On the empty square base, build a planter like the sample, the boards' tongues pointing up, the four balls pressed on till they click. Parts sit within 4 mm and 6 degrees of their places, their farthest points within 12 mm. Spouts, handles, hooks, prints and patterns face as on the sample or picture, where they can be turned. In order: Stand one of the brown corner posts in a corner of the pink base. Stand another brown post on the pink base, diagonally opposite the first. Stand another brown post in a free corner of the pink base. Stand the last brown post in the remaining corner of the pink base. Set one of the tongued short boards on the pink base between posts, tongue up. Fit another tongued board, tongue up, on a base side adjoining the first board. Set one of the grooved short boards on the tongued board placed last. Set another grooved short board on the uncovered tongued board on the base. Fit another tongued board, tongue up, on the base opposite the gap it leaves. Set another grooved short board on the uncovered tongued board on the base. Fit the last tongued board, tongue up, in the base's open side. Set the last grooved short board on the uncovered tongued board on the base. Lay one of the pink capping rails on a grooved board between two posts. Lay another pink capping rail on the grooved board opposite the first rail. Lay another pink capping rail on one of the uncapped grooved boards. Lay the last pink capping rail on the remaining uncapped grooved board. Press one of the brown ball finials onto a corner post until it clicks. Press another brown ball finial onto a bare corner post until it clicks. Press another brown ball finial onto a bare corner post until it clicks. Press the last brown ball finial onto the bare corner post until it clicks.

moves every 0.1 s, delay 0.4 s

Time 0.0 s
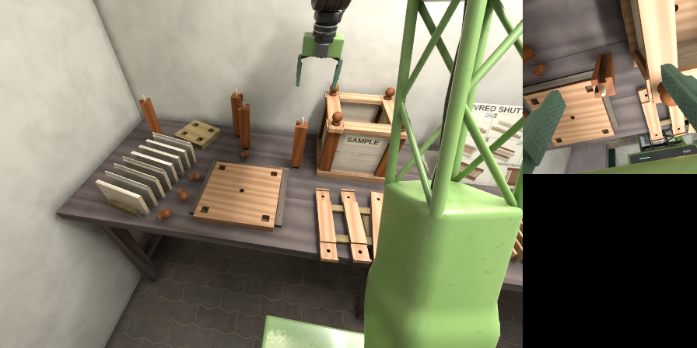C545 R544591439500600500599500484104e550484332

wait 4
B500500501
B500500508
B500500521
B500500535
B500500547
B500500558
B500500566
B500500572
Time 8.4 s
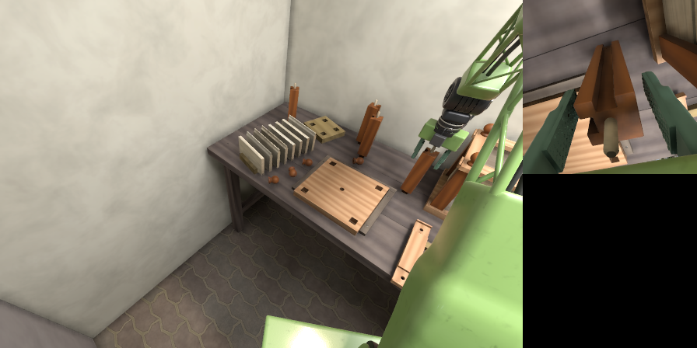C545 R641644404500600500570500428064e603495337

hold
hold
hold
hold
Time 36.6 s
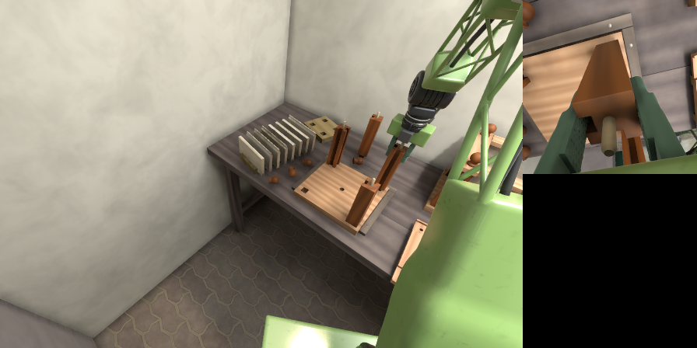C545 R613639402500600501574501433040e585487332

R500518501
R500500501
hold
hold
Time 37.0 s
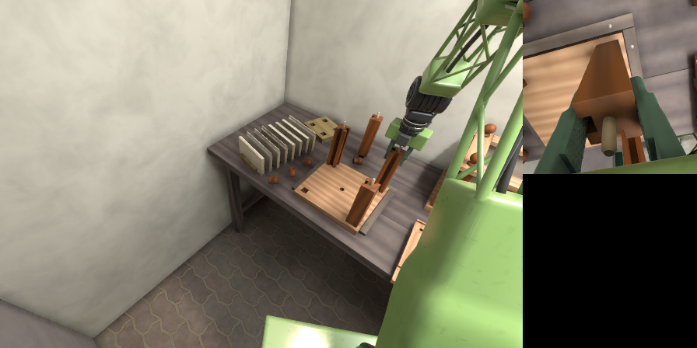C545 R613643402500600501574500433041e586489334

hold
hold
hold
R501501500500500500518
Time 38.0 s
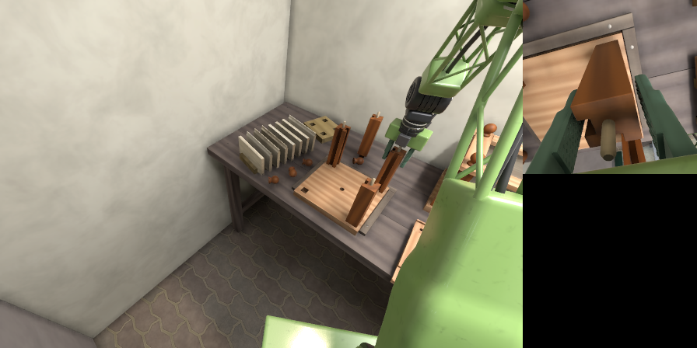C545 R613643402500600500574500433057e586489335

R500485500
R499471500
R499460503
R500456513500499500500
R501461527500498500503
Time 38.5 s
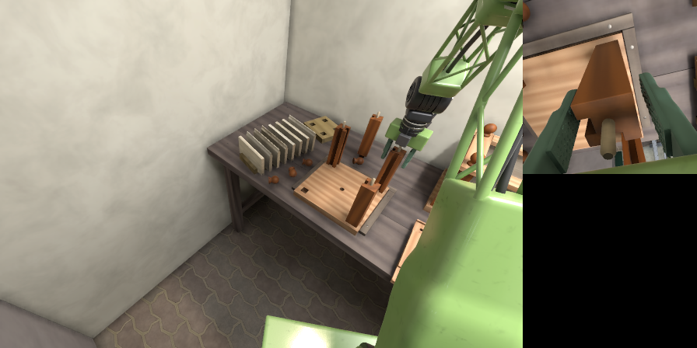C545 R613642402500600500574500433059e586489334

R501473541500497500500
R501483551500496500500
R502493556500495500500
R502499557500495500500
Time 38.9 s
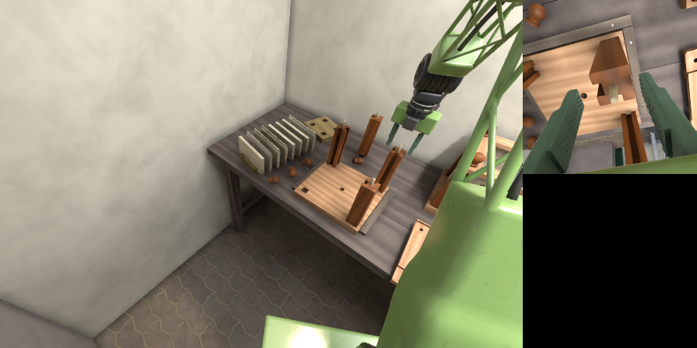C545 R613626405500600501574500433059e583484326

R501502557500495500500
R501505557500495500503
R502509552500496500500
R501513544501497500500
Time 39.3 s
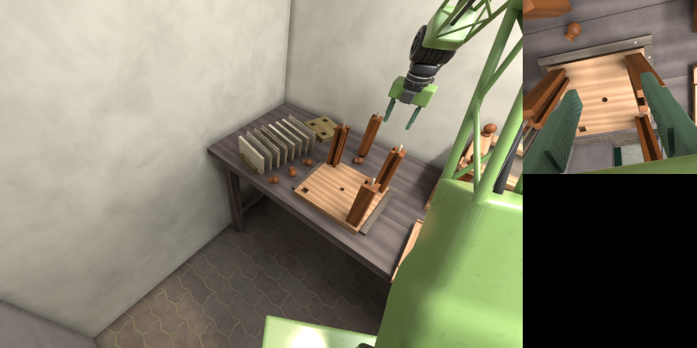C545 R613617425500600500578500437062e582488334

R500514529501498500500
R500512515
R501507506
hold
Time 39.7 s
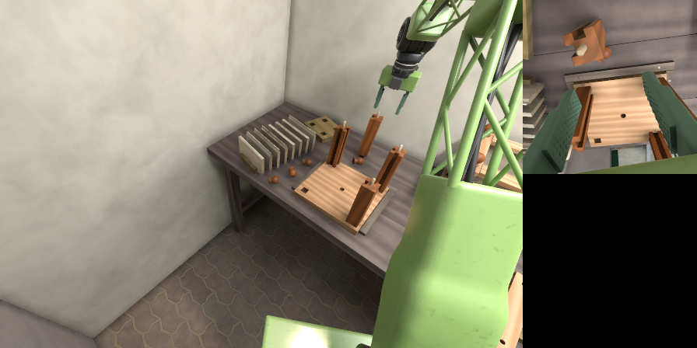C545 R614619448500600499582500443065e584500352

hold
hold
R500506499
R500513499
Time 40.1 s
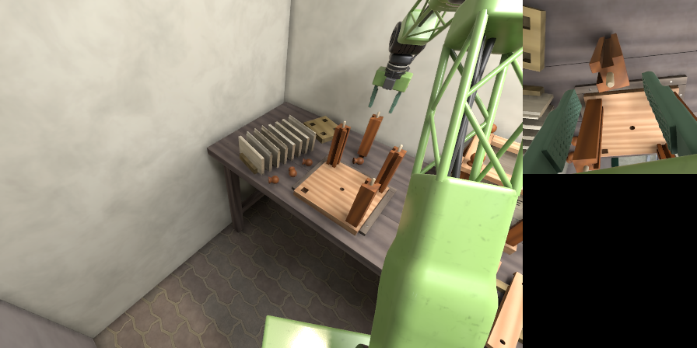C545 R614624457500600500583500444065e585506359

R500523500
R500530500
R500533500
R500531500
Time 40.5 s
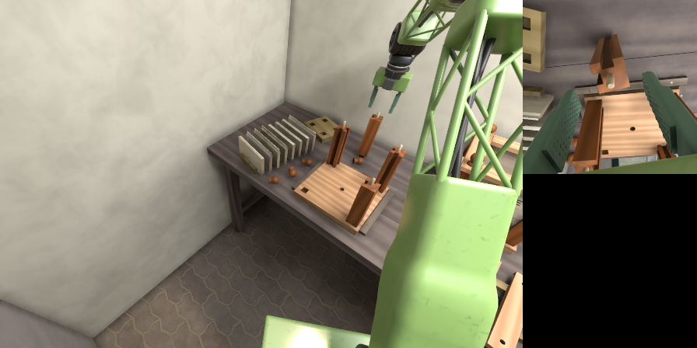C545 R614625457500600500583500444065e585506359

R500525500
R500517500
R500507500
hold
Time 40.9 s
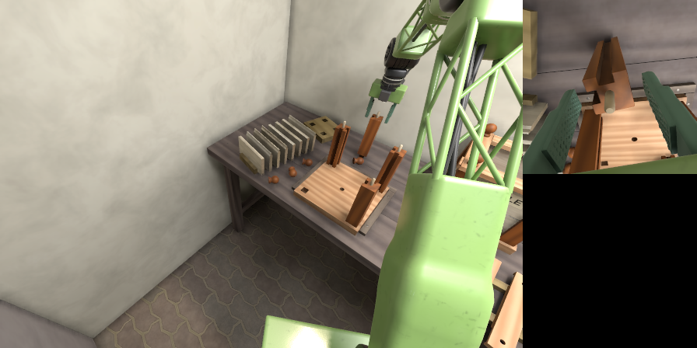C545 R614636457500600500583500444065e587510364

hold
R500500500500500500462
hold
hold
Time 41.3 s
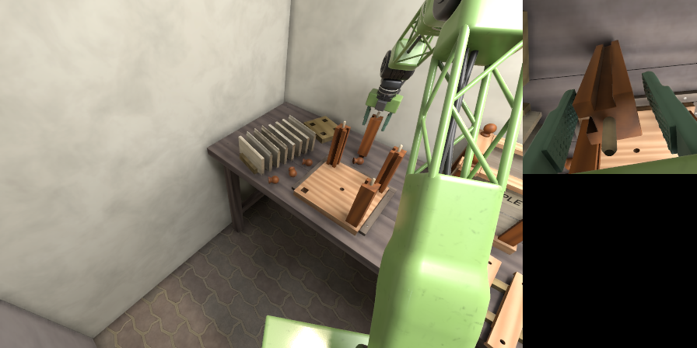C545 R614644457500600500583500444065e588513367

hold
hold
hold
hold
hold
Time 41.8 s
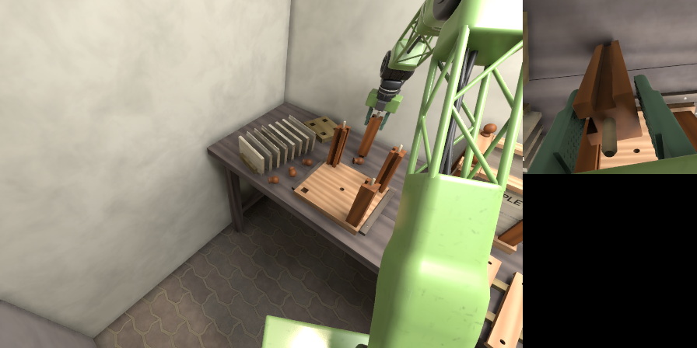C545 R614644457500600500583500444042e588513367

hold
hold
R500493500
R500485500
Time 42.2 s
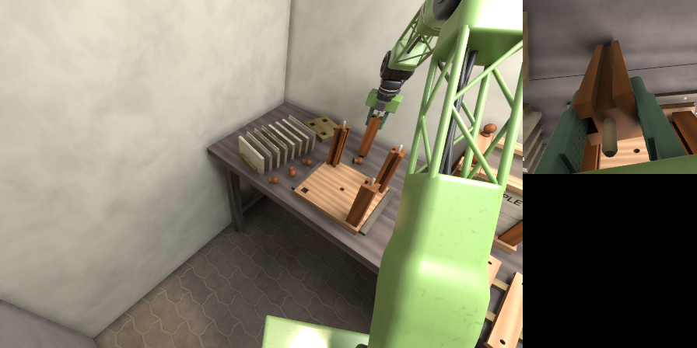C545 R614644457500600500583500444040e588513367

R500470499
R500458500
R499449499
R498448499500501500500
R497447497500502500500
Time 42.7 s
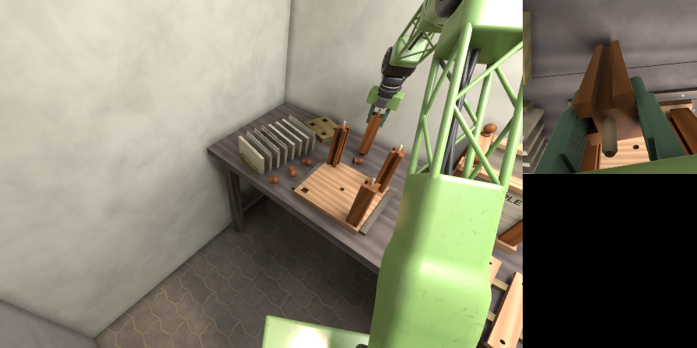C545 R614640457500600500583500444040e587512366

R496447497500503500500
R495448496500504500500
R493450495500504500500
R491452493500506500500
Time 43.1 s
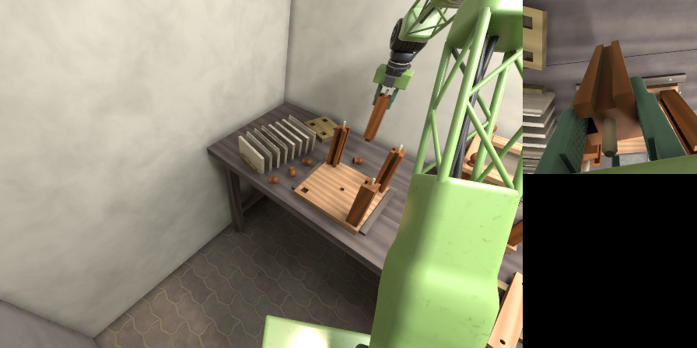C545 R613619456500600500582500443040e585504358

R489454491500508500500
R486457489500510500500
R482460486500512500500
R477467483500515500500
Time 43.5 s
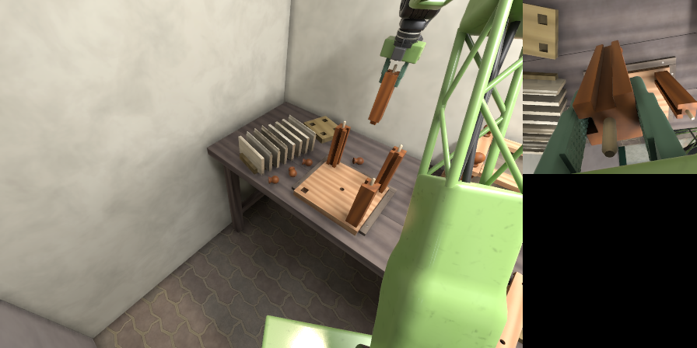C545 R611596454500600500579500439040e582497349

R474474479500517500500
R472485478500518500500
R471494478500519500500
R471502478500520501500
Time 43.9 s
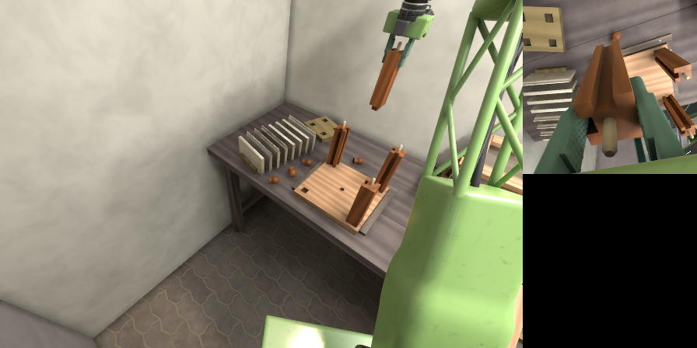C545 R604578449501600501568500426040e577491340

R472507477500519501500
R472512477499519500500
R471517478499519500500
R471521478500519500500
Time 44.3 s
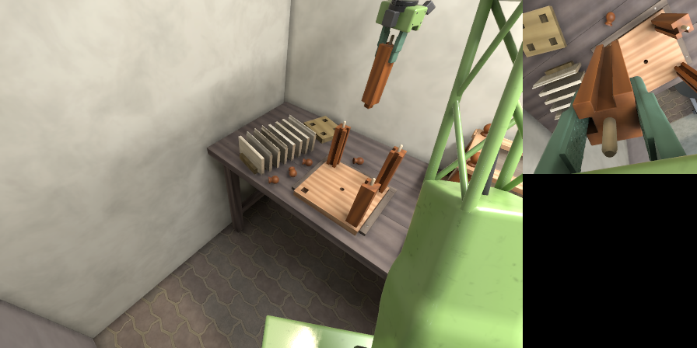C545 R592573439501600501544500410040e570484330

R472522477500519500500
R472524478500519501500
R472525478500519501500
R471527478500519500500
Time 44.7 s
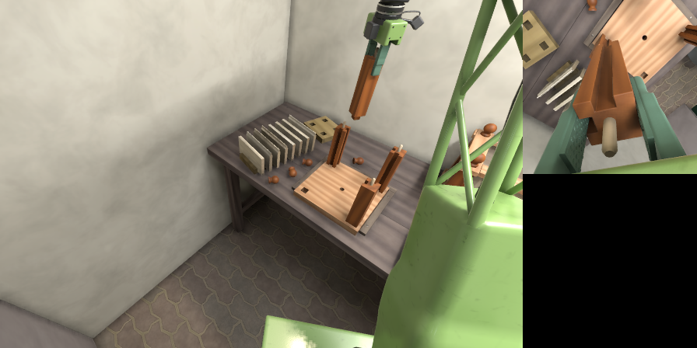C545 R579579429501600500517500401040e564479322

R471528477499519500500
R471529477499519500500
R472531478500519500500
R471534478500519501500
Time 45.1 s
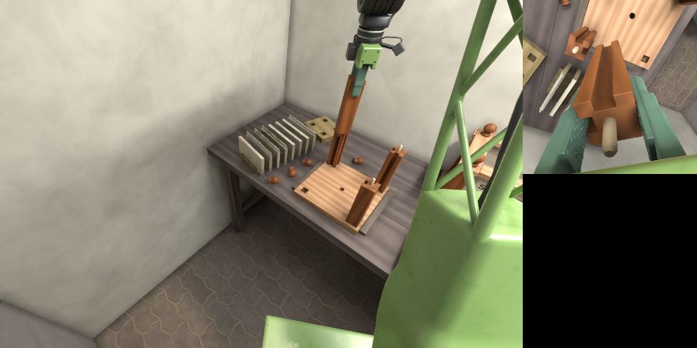C545 R567590420501600500488501401040e560477316

R472538478500519501500
R474541479500518500500
R476543480500517500500
R481544485500513500500
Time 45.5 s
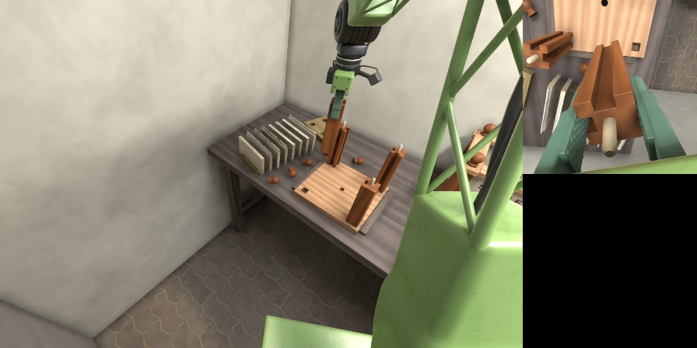C545 R555604410501600500460501408040e555476314

R487542490499509500500
R493531495499505501500
R497519497
R499508499
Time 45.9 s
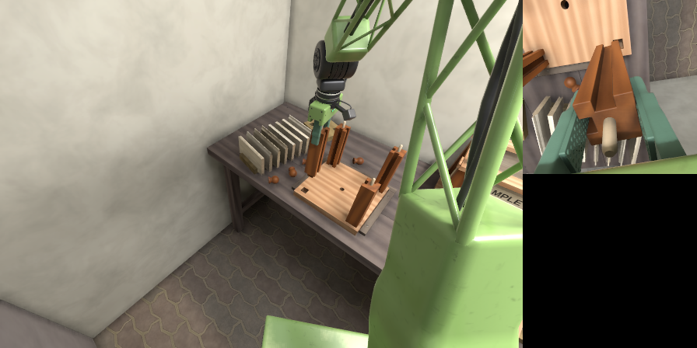C545 R544622401501600500438501422040e550477318

hold
hold
hold
R500504500
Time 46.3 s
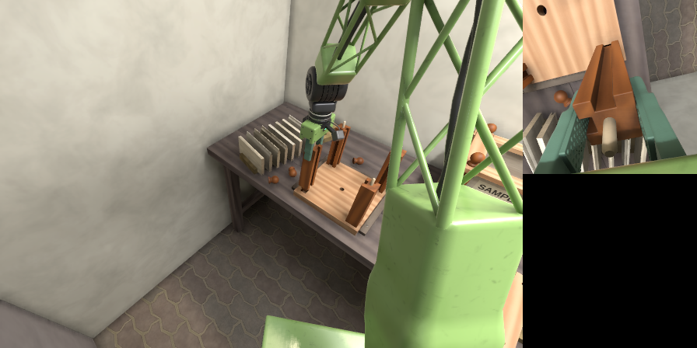C545 R541634399500600499433500426040e548481326

R501508500
R501510501
R500510500
R499511500
R500513499
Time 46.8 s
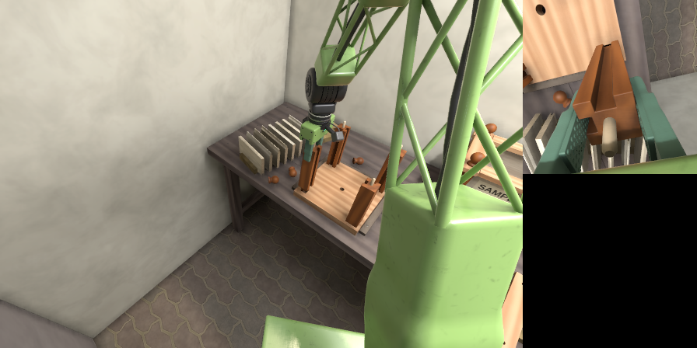C545 R541635399500600499433500426040e547482327

R500518500
R500522500
R499524500
R499523500
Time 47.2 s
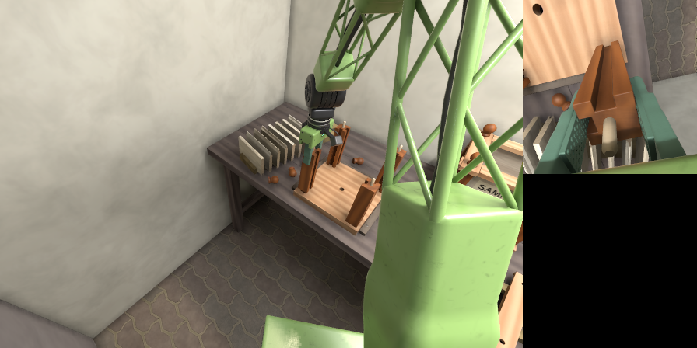C545 R541639399500600500433500426040e547483330

R499519500
hold
hold
R500514499
